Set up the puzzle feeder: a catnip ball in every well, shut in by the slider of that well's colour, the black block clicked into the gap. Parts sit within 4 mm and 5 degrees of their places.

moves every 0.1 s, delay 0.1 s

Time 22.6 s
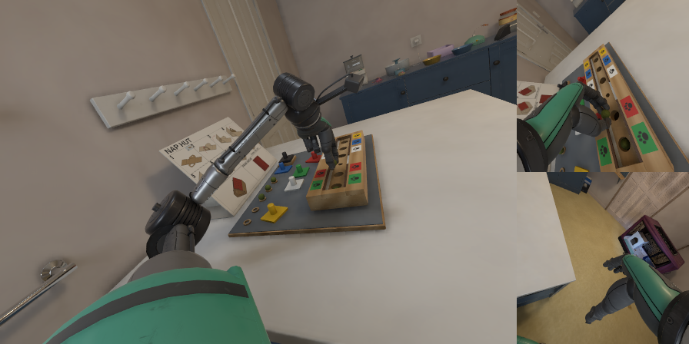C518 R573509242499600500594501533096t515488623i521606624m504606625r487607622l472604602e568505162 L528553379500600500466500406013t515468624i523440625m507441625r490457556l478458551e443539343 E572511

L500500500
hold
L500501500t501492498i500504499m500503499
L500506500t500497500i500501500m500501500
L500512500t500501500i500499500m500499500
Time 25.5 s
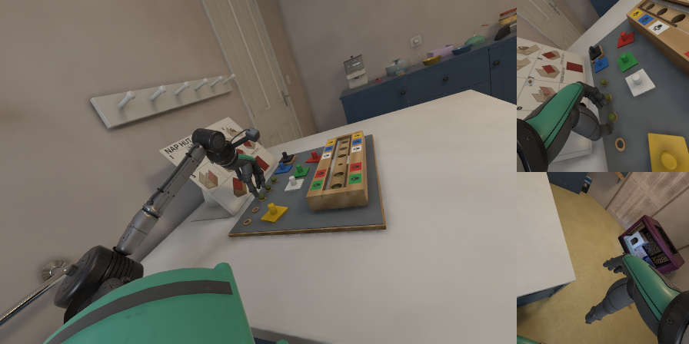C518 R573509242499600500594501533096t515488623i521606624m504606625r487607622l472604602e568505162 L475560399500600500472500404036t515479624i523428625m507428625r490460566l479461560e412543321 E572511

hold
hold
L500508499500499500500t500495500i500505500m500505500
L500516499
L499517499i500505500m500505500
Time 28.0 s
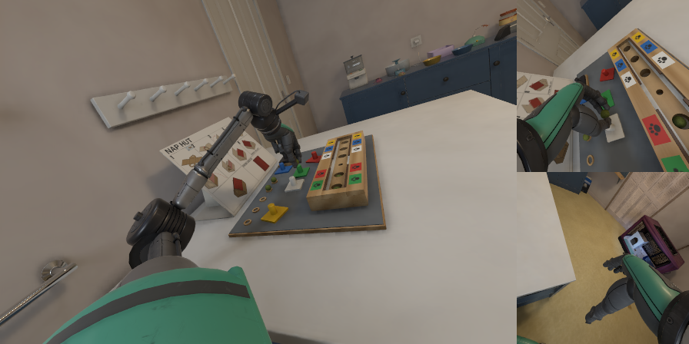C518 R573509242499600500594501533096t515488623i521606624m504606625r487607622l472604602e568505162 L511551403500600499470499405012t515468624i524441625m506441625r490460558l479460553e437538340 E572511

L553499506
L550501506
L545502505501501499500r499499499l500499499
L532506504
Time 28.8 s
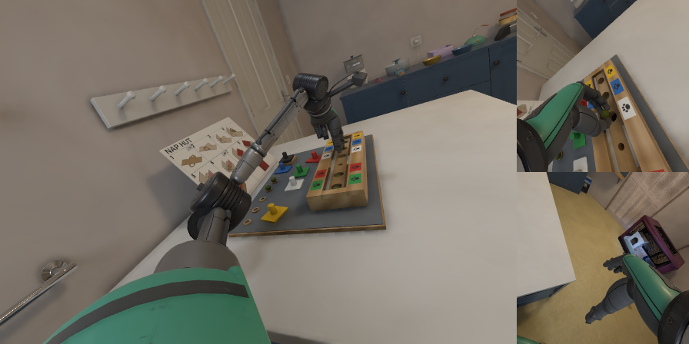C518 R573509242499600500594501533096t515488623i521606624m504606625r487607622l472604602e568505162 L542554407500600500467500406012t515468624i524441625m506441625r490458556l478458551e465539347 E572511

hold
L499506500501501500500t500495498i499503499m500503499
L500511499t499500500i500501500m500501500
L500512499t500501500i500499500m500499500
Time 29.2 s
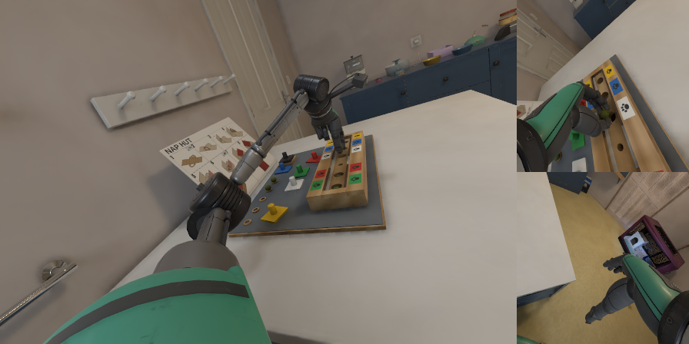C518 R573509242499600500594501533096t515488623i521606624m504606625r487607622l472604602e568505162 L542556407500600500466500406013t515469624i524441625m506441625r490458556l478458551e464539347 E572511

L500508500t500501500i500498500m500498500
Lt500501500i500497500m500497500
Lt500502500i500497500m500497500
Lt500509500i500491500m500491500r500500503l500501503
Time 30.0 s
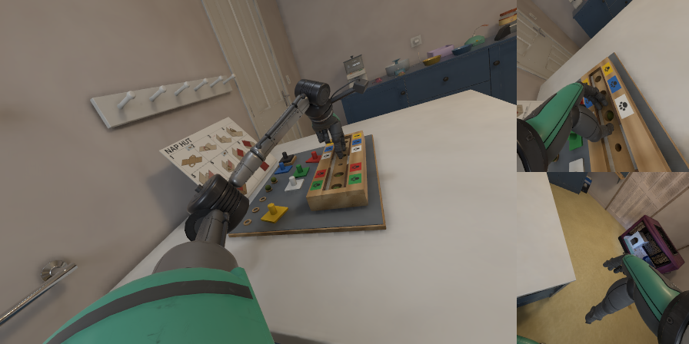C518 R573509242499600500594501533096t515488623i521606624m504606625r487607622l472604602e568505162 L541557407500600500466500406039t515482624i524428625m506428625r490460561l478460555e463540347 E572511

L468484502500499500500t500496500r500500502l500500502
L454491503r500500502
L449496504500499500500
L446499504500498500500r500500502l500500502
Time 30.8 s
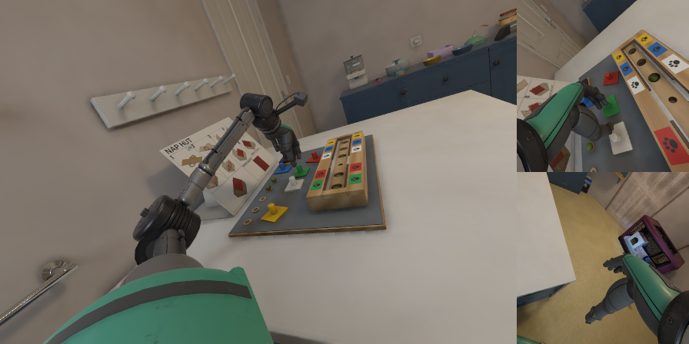C518 R573509242499600500594501533096t515488623i521606624m504606625r487607622l472604602e568505162 L503552410500600501470501405036t515479624i524428625m506428625r490460566l478460559e434539339 E572511

L448501504499498500500
L452506504
L460513503500499500500
L475517501
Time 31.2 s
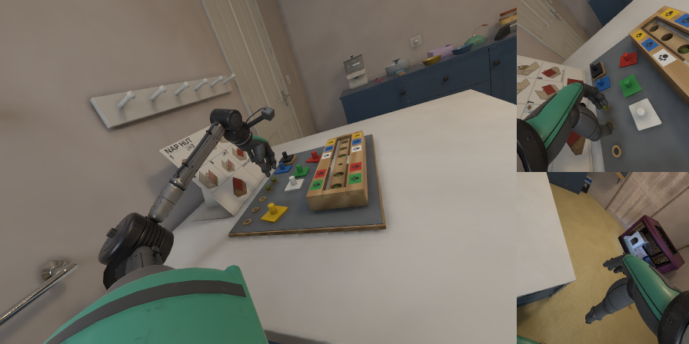C518 R573509242499600500594501533096t515488623i521606624m504606625r487607622l472604602e568505162 L484554411501600501472501404036t515479624i524428625m506428625r490460566l479461560e422539331 E572511

L489517501
L498511500
Le500505500
hold
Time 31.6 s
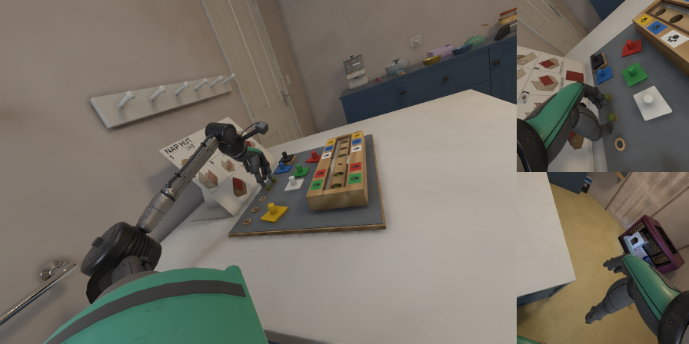C518 R573509242499600500594501533096t515488623i521606624m504606625r487607622l472604602e568505162 L481559411500600501472501404036t515479624i524428625m506428625r490460566l479461560e420540329 E572511

hold
L499507500t500498500i500502500m500503500
L499515500499499501500t500496500i500505500m500505500
L499517500
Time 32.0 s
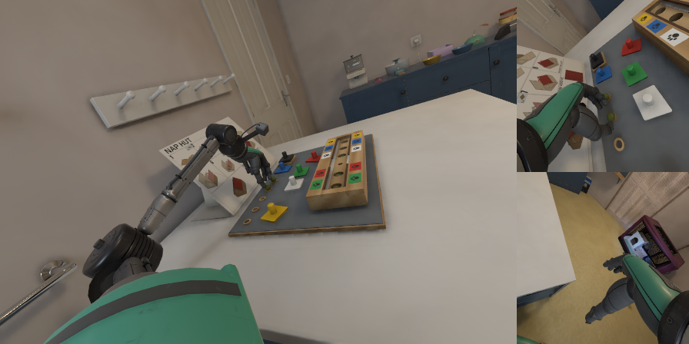C518 R573509242499600500594501533096t515488623i521606624m504606625r487607622l472604602e568505162 L480561411500600500472501404034t515478624i524429625m506429625r490460566l479461560e420541329 E572511

L500513500t500496500i500505500m500505500
Lt500497500i500505500m500505500
L500502500t500497500i500505500m500505500
Lt500497500i500505500m500505500
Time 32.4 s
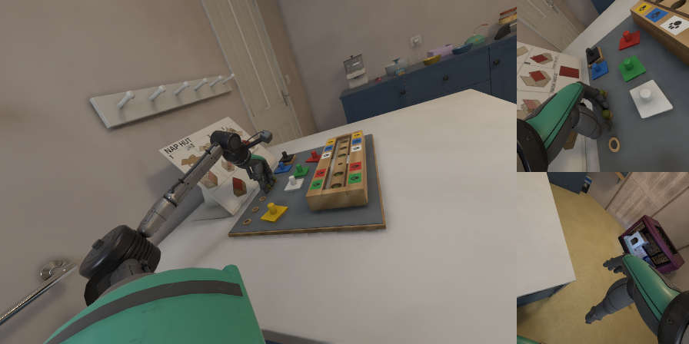C518 R573509242499600500594501533096t515488623i521606624m504606625r487607622l472604602e568505162 L480565411499600500473500404024t516474624i524435625m506435625r490460566l479461560e419541328 E572511

Lt499496500i500505500m500505500
Li500505500m500505500
L500498499t500496500i500505500m500505500
L500491499t500501500i500501500m500505500
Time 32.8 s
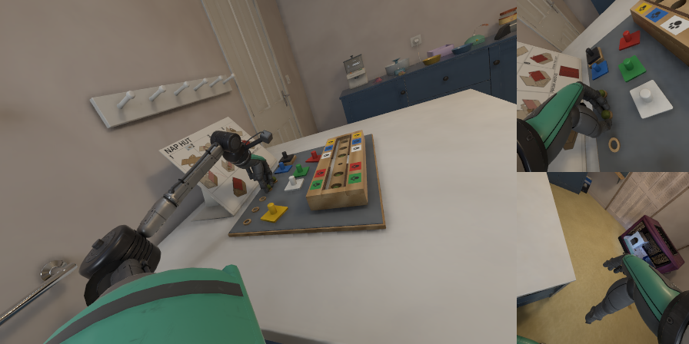C518 R573509242499600500594501533096t515488623i521606624m504606625r487607622l472604602e568505162 L480566411500600500473500404015t515471624i524441626m506441625r490460566l479461560e419541328 E572511

L501482500t500497499i499502499m500501499
L504471501t501492498i499503499m500502498r500499499l500500499
L510465501t501488497i499504498m500502498r500500497l501500497
L523472503500501500500t501491498i499504499
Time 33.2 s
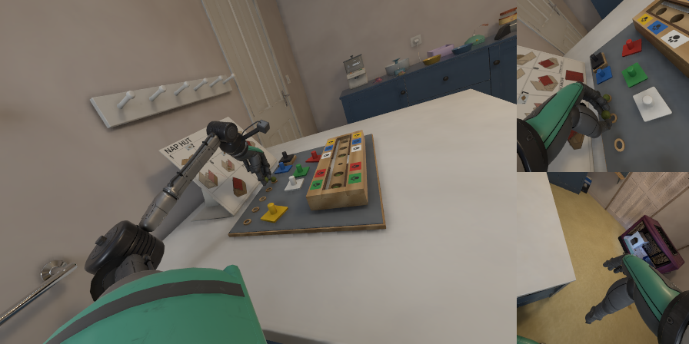C518 R573509242499600500594501533096t515488623i521606624m504606625r487607622l472604602e568505162 L481557411500600500473500404014t515471624i524441625m506442625r490460565l479461559e421540330 E572511

L538485505i499505498m500504498r500500497
L549495507500502500500t501491498r500500497l501500497
L553498507
L553500507501502500500t501490498r500500497
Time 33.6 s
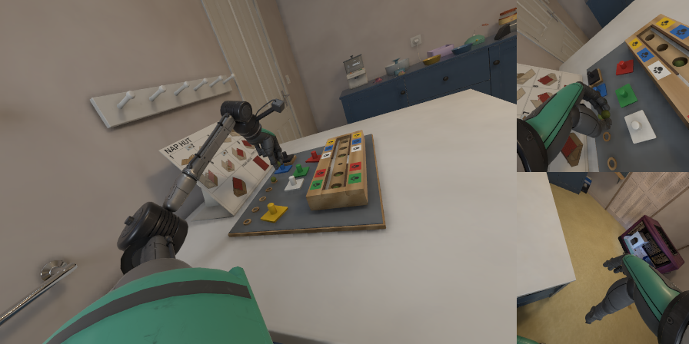C518 R573509242499600500594501533096t515488623i521606624m504606625r487607622l472604602e568505162 L497551414500600499471499404013t515470624i524442625m506442625r490460562l479461556e432538337 E572511

L553500507t501489497i499506498m500505498r500499497l500500498
L553500507501501500500l500500498
L554500507500502500500r500499497
L553500507m499505498l500499498e549499508
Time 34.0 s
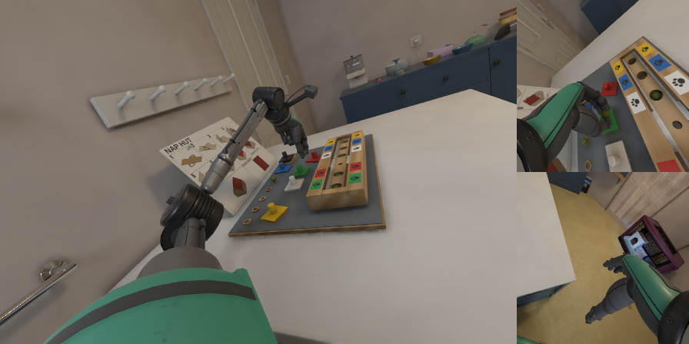C518 R573509242499600500594501533096t515488623i521606624m504606625r487607622l472604602e568505162 L519551417499600500469499405013t515470624i524442625m507442625r490460559l479461553e450539345 E572511

L553500507501502500500e550496504
L550499507e549494500
L546502506501501500500r500499499l500499499e547494497
L533506505
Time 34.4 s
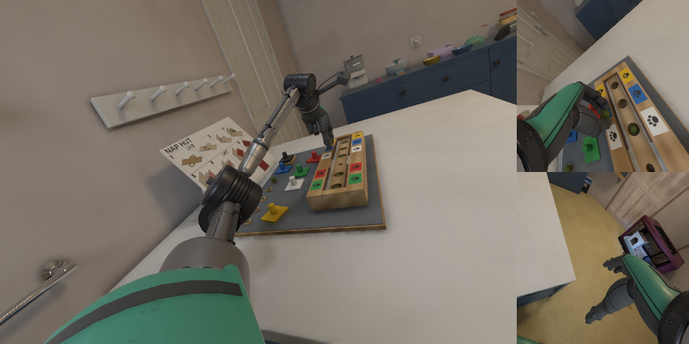C518 R573509242499600500594501533096t515488623i521606624m504606625r487607622l472604602e568505162 L540552420499600499467499406012t515469624i524442625m506442625r490459557l479460552e471538347 E572511

L519508503
L507506502t500489497r499498499l500499500
hold
hold
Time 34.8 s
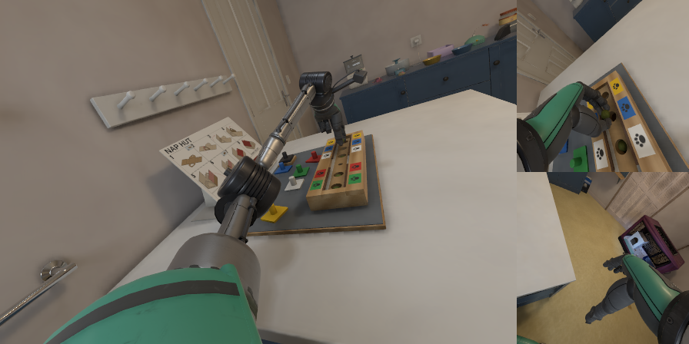C518 R573509242499600500594501533096t515488623i521606624m504606625r487607622l472604602e568505162 L548555421499600499467499406012t515469624i524442625m506442625r490458556l478459551e481537346 E572511

hold
hold
L499505499t501492498i499504499m500503499
L499510499500501499500t500497500i500501500m500501500
L499511499t500501500i500499500m500499500
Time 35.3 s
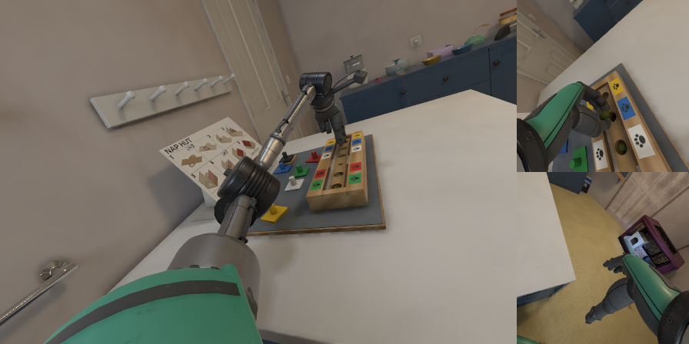C518 R573509242499600500594501533096t515488623i521606624m504606625r487607622l472604602e568505162 L548555421499600500466500406013t514469624i524441625m506442625r490457556l478458551e480537346 E572511

L499508500t500501500i500499500
Lt500502500i500498500m500498500
Lt500502500i500497500m500497500
Lt500506500i500492500m500492500r500501501l500501501
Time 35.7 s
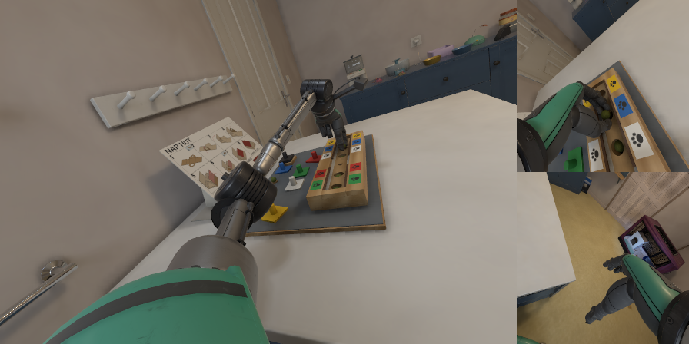C518 R573509242499600500594501533096t515488623i521606624m504606625r487607622l472604602e568505162 L548558421500600500466500406016t514471624i524440625m506441625r490457556l478458551e478539346 E572511

L500499500t501512500i500486500m500488500r500501502
L498493500t501513500i500486500r500502506l501502505
L494485500t501508500i499489499r500501504l501501503
L482482501t500499500i500499500r500502504l500500504
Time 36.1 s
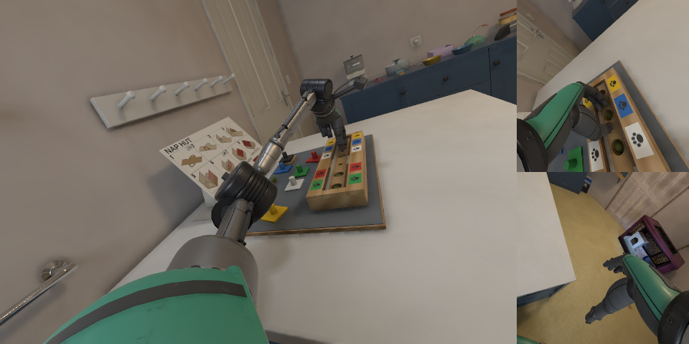C518 R573509242499600500594501533096t515488623i521606624m504606625r487607622l472604602e568505162 L547557421500600500466500406040t515482624i524426625m506429625r490459559l478460554e478538346 E572511

L467484501500499500500t500496500i500503500r500501505l500501504
L454491502500498500500l501501504
L448497503r500499503
L447499503499498500500r500500502
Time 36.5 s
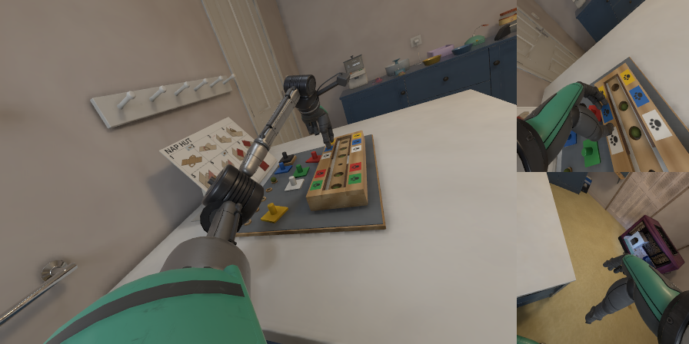C518 R573509242499600500594501533096t515488623i521606624m504606625r487607622l472604602e568505162 L536552421500600500467500406037t515480624i524427625m506428625r490460564l478461558e469538347 E572511

L447499503499498500500r500500501l500500501
L447499503500498500500
L446499503500498500500
L446500502
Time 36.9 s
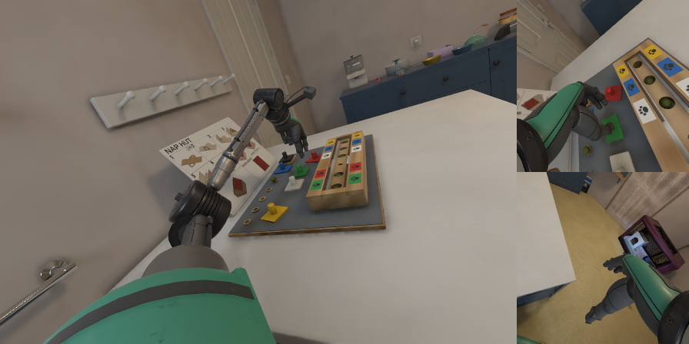C518 R573509242499600500594501533096t515488623i521606624m504606625r487607622l472604602e568505162 L514552422500600500469500405037t515479624i524427625m506428625r490460566l479461560e451539345 E572511

L447501502499499500500e465500488
L452507502500498500500
L460512502
L474517502
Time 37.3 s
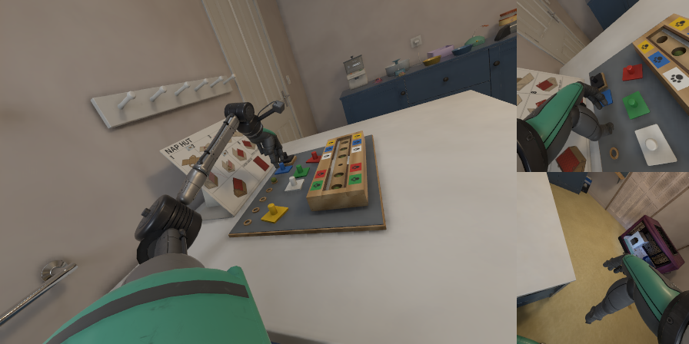C518 R573510242499600500594501533096t515488623i521606624m504606625r487607622l472604602e568505162 L491554423500600500472501404037t515479624i524427625m506428625r490460566l478461560e434539339 E572511

L489517501
L498511500
hold
hold
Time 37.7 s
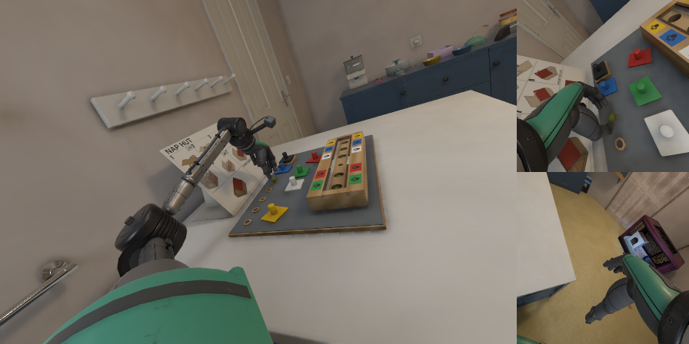C518 R573510242499600500594501533096t515488623i521606624m504606625r487607622l472604602e568505162 L486559424500600500472500404037t515479624i524427625m506428625r490460566l478461560e431539337 E572511

hold
hold
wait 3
L500507500t500495500i500504500m500505500
L500515500
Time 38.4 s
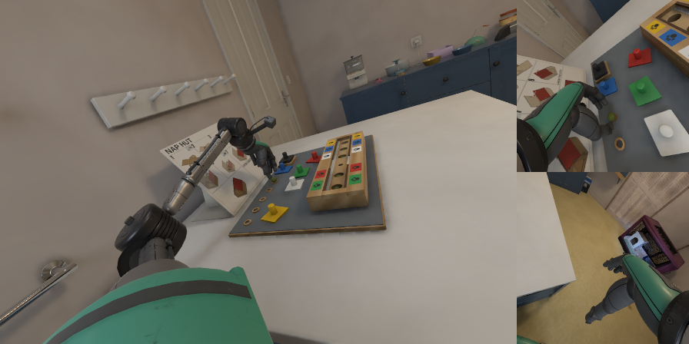C518 R573510242499600500594501533096t515488623i521606624m504606625r487607622l472604602e568505162 L487559424500600500472500404037t515479624i524428625m506428625r490460566l478461560e431539337 E572511

L499517500499499500500i500504500m500505500
L499513500t500496500i500504500m500505500
L499507499500500500500t500496500i500504500m500505500
L500502499i500504500m500505500
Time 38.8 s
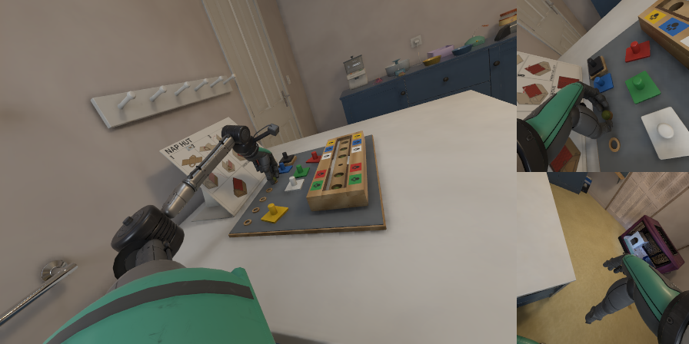C518 R573510242499600500594501533096t515488623i521606624m504606625r487607622l472604602e568505162 L487566424500600499473499404025t515474624i524433625m506434625r490460566l478461560e430539336 E572511

Lt499496500i500504500m500505500
Lt499496500i500504500m500505500
Lt500496500i500504500m500505500
L500498500t500501500i500504500m500501500
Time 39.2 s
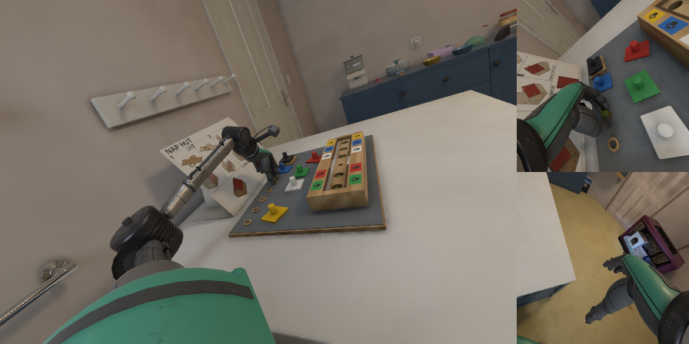C518 R573510242499600500594501533096t515488623i521606624m504606625r487607622l472604602e568505162 L487566423500600500473500404016t515470625i524438625m506440626r490460566l478461560e429539336 E572511

L500491500i500505500
L500482500i500505500
L503471500i500505500
L509465501501500500500t501494499i500501500m500503499
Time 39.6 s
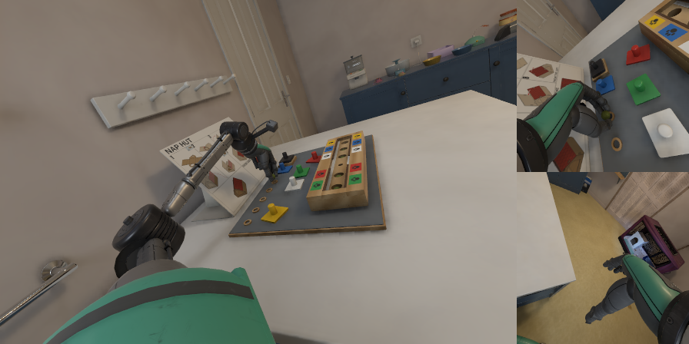C518 R573510242499600500594501533096t515488623i521606624m504606625r487607622l472604602e568505162 L487561424500600500473500404016t515472625i524442626m506440626r490460566l478461560e430539336 E572511

L525472503502501500500t501490498i499501499m500504498r500500497l501499498
L538484505503501499500t501491498i499500499
L549494507504501499500i499502498r500500497l501500497
L552498507505501499500t500492498i499504498r500500497l500500498
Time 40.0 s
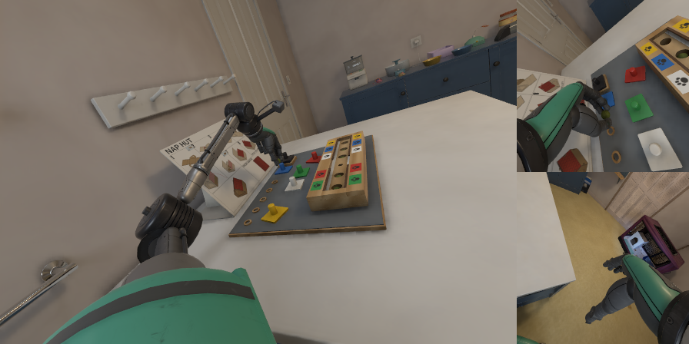C518 R573510242499600500594501533096t515488623i521606624m504606625r487607622l472604602e568505162 L498551425501600503472503404014t515470624i524441626m506441625r490460564l479460558e439538341 E572511

L554500507505502499500i499505498m500505498r500500497l500500498
L553499507505502498500t500491497r500500497l501500498
L553499507505502498500t501492498r500500497l501499498
L553499507505502498500t501490498l501499498
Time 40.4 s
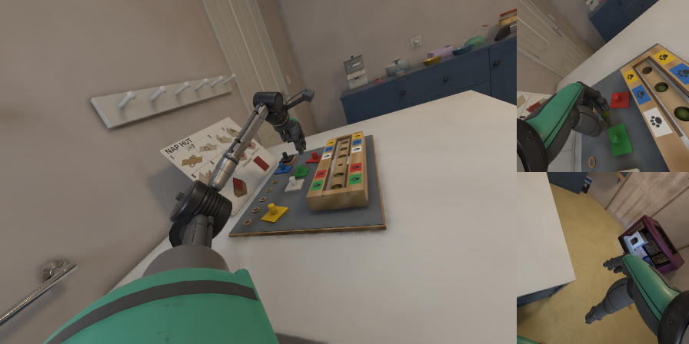C518 R573510242499600500594501533096t515488623i521606624m504606625r487607622l472604602e568505162 L520551429503600509469509405013t515469624i524441625m506441625r490460561l479461555e454539346 E572511

L553499507506501498500t501489497i499505498m500506498r500499497l500500498e542498503
L552499507506501499500l500500498e543496499
L550499506505501499500l500500498e544494496
L546501505504501499500r500499499
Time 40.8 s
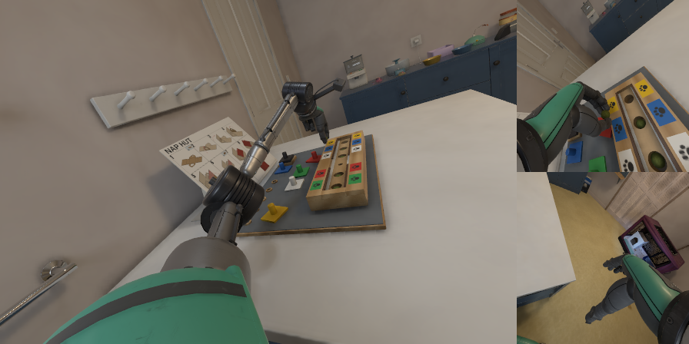C518 R573509242499600500594501533096t515488623i521606624m504606625r487607622l472604602e568505162 L541551432505599515468516407013t515469624i524441625m506441625r490459558l479460553e472538347 E572511

L533505505503501499500l500499499
L519509503
L507507502r499499499
Lt500493498i499504499m500504498l500499499
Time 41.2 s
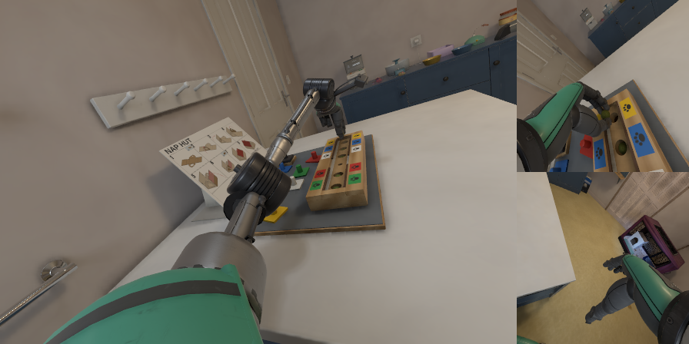C518 R573509242499600500594501533096t515488623i521606624m504606625r487607622l472604602e568505162 L553553434506598518467519408013t515469624i524441625m506441625r490459557l478459551e486537344 E572511

Lr499498499
hold
L499500500t500494499i500503500m500503499r500499500
L499505501t500498500i500501500m500501500r500501500
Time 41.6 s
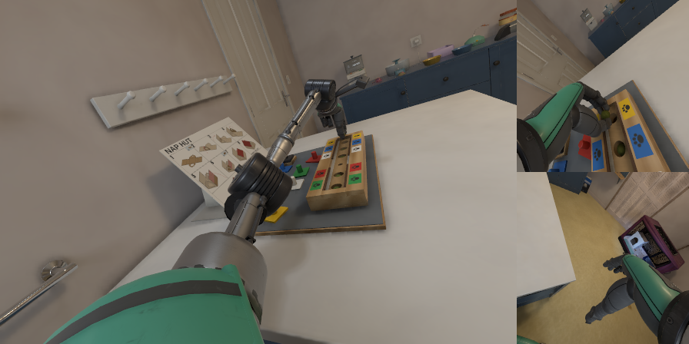C518 R573509242499600500594501533096t515488623i521606624m504606625r487607622l472604602e568505162 L554554434506598518467519408013t515470624i523441625m507441625r489457556l478458551e486537344 E572511

L499510501t500501500i500499500m500499500
L500511500m500499500
L500508500501500499500t500502500i500497500m500498500
Lt500502500i500497500m500497500
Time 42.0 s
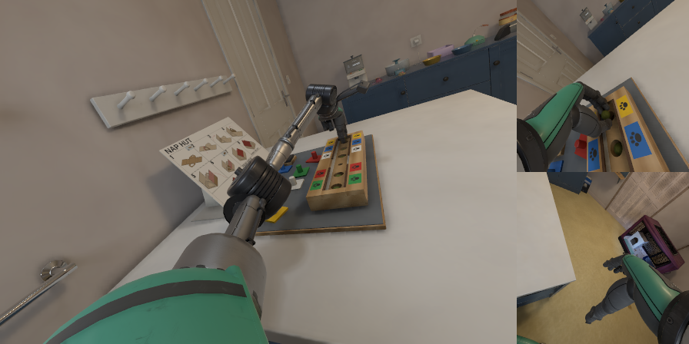C518 R573509242499600500594501533096t515488623i521606624m504606625r487607622l472604602e568505162 L554557434506598518467519408016t515471624i524440625m507440625r490458556l478458551e485538345 E572511

Lt500504500i500496500m500496500
Lt500505500
L499500500t500505500
L497493500t500505500
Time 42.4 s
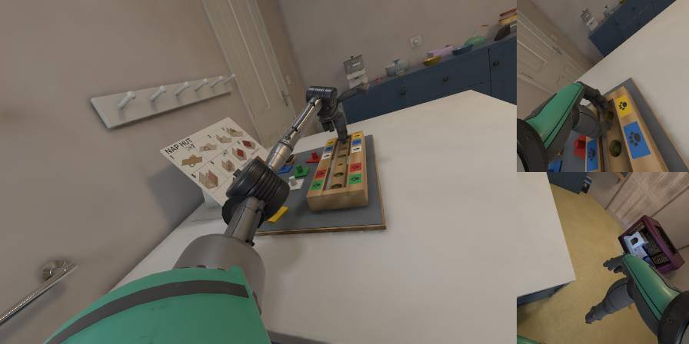C518 R573509242499600500594501533096t515488623i521606624m504606625r487607622l472604602e568505162 L554557434507598519467520408021t515472624i524436625m507436626r490458556l478458551e484539345 E572511

L493485499499500501500t500505501
L479483494498499501500t500501501i500499500m500498500r500501502l500501502
L464487489496498501500t500497500r500501504l500501503
L451493488494498502500i500498500l501502506
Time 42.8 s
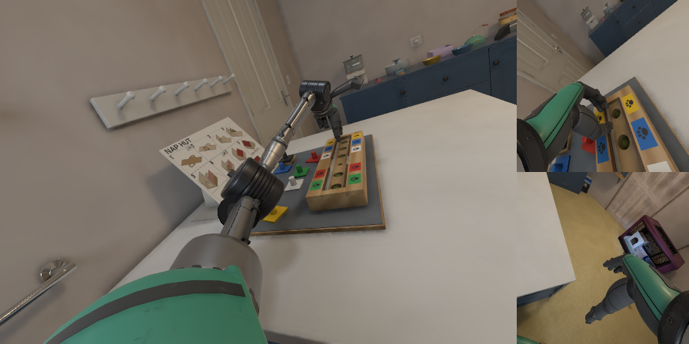C518 R573509242499600500594501533096t515488623i521606624m504606625r487607622l472604602e567505162 L548553432506598517468518407026t515477625i524435625m507435626r490459557l478459551e482538346 E572511

L447497487492498502500r500501506l501501504
L445499486492497502500
L446500485492497502500r500500504l500500502
L448502485493498503500r500500502
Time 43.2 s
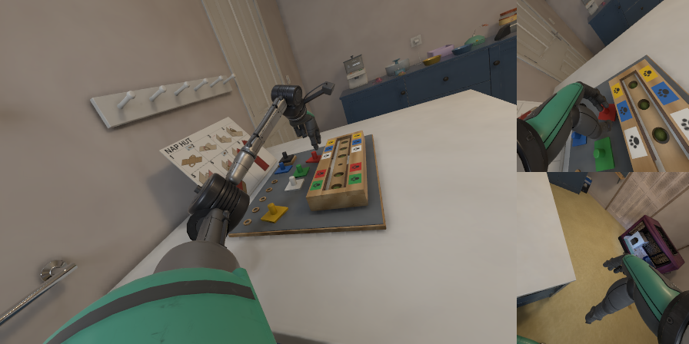C518 R573509242499600500594501533096t515488623i521606624m504606625r487607622l472604602e568505162 L527552427503600508471509405025t515473624i524434625m507434626r490460563l478460556e463539347 E572511

L453505487493498502500r500500502l500500502
L466510491495499502500r500500502
L481513495
L493510498l501500501
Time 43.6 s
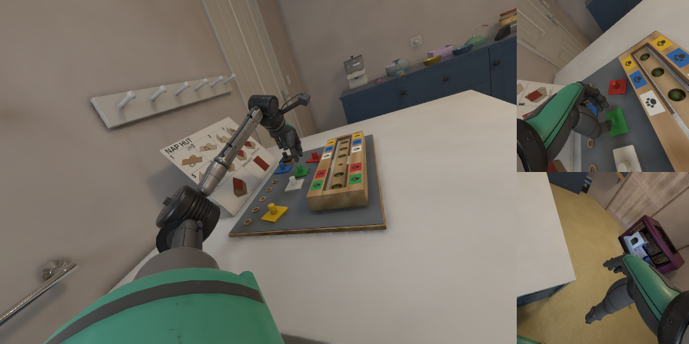C518 R573509242499600500594501533096t515488623i521606624m504606625r487607622l472604602e568505162 L511554422500600501472501404025t515473624i524434625m507434626r490460566l478460558e448539344 E572511

L498504499499500500500
hold
Ll500501501
L500501500t500502500i500497500m500497500
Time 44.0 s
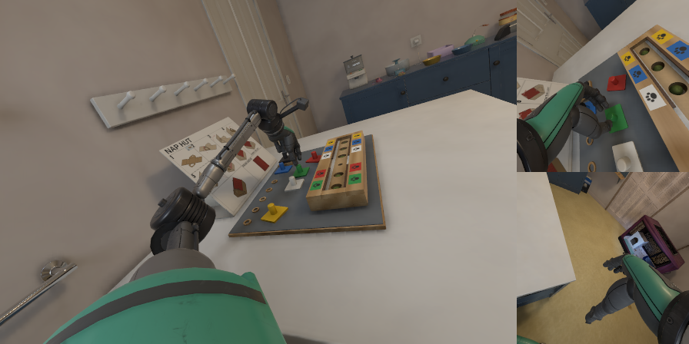C518 R573509242499600500594501533096t515488623i521606624m504606625r487607622l472604602e568505162 L510556421500600500472500404025t515473624i524434625m507434626r490460566l479460559e445538343 E572511

L500507500
L500513500500499500500i500498500
L500515500
L500514500
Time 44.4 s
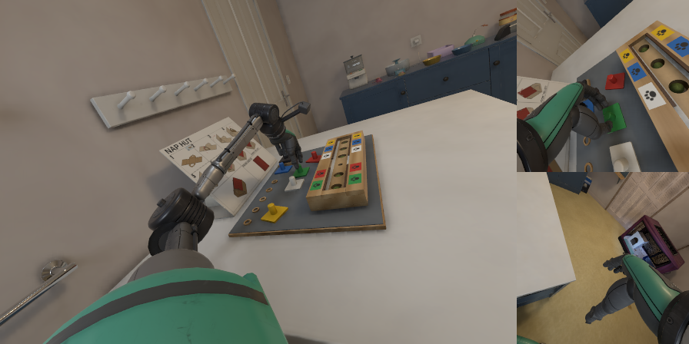C518 R573509242499600500594501533096t515488623i521606624m504606625r487607622l472604602e568505162 L510560421500600500473500404029t515475624i524431625m507431626r490460566l478461560e444538343 E572511

L499509499
hold
hold
L500499500
Lt500497500i500503500m500504500
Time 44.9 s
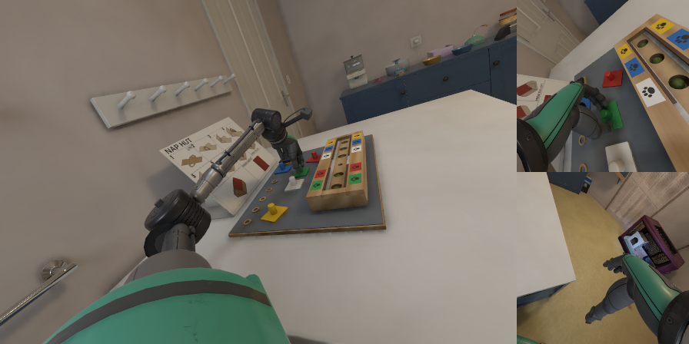C518 R573509242499600500594501533096t515488623i521606624m504606625r487607622l472604602e568505162 L510563421500600500473500404029t515475624i524431625m507431626r490460566l478461560e443538343 E572511

Lt500495500i500505500m500506500
Li500505500
Lt500496500i500505500m500506500
Lt500496500i500505500m500506500
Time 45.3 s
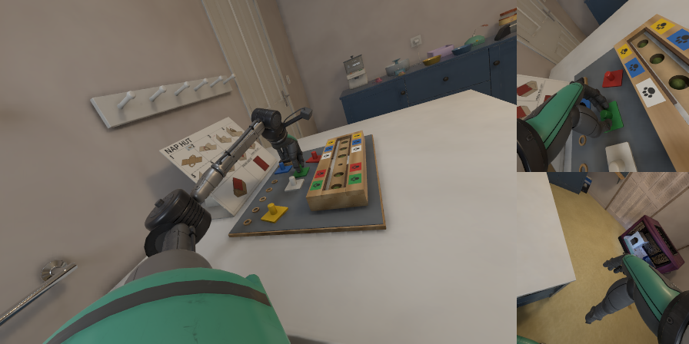C518 R573509242499600500594501533096t515488623i521606624m504606625r487607622l472604602e568505162 L510563421500600500473500404019t515471624i524437625m507437626r490460566l478461560e443538343 E572511

Li500505500m500506500
Lt500496500i500505500m500506499
Lt500501500i500505500m500501499
Lt500499500i500501500m499502499
